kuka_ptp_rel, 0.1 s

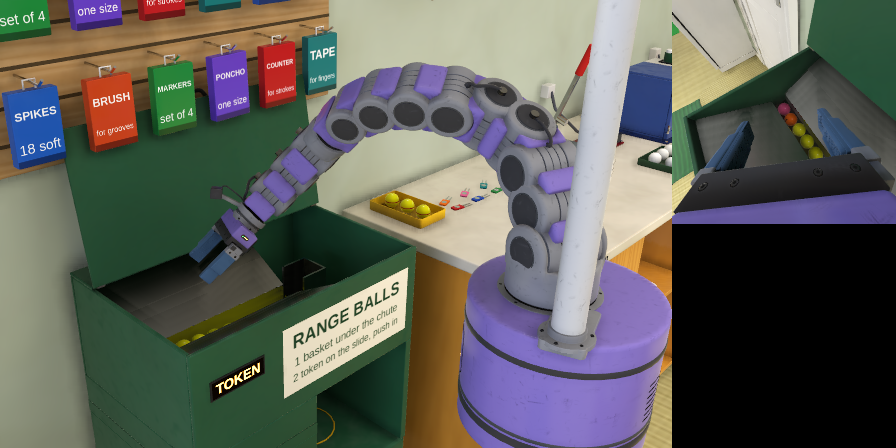R joints 35 20 -25 18 -75 -15 -118, 725 79 1084, 49 56 -67, 75 -66 1, 90. Torso joints 274. Base. Camera -181 1231 1850, 42 -81 -42, -89 -46 1

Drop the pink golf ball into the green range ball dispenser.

PTP_REL {A1 0.18, A2 -0.81, A3 -0.02, A4 0.68, A5 1.14, A6 -0.74, A7 -0.86}
GRIP(93.6)
